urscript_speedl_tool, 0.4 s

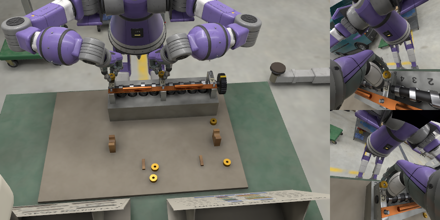R -188 847 893, 0 100 -1, 39 1 92, 19, tips 15 31 123, 24 65 125, 7 65 125, -10 40 65. L -2 846 907, 0 100 -1, 62 -1 -79, 24, tips 15 -28 124, 24 -68 126, 6 -66 125, -10 -40 64. Base. Camera 1001, 1 76 65, 100 -1 0

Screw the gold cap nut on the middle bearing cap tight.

speedl(in_tool([0.003, 0.002, 0.000, -0.01, 0.02, 2.08]), a=5) # right
rq_move(245) # right
set_thumb([-0.001, 0.003, 0.001]) # right
set_index([0.000, -0.005, -0.001]) # right
set_middle([0.000, 0.000, 0.000]) # right
set_ring([0.000, 0.000, -0.006]) # right
speedl(in_tool([0.001, -0.002, 0.001, -0.01, 0.02, -2.09]), a=5) # left
rq_move(182) # left
set_thumb([0.000, 0.003, 0.000]) # left
set_index([0.000, 0.000, 0.000]) # left
set_middle([0.000, -0.005, 0.001]) # left
set_ring([0.000, 0.000, 0.002]) # left
set_base([0.000, 0.000, 0.000])
